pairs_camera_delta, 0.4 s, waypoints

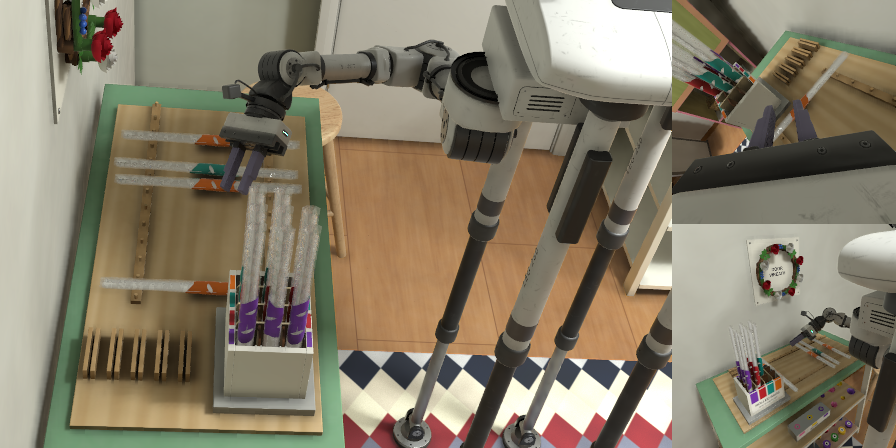R -169 -66 1747, -34 91 -25, -85 -18 49, 26. Base. Camera 1366, 13 -71 -69

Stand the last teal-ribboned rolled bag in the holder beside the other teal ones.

position x=-39 y=-33 z=+79 rotation rx=+14.8 ry=+23.5 rz=+1.6 grip=+8 | base forward=+0 left=+0 turn_left=+0.0
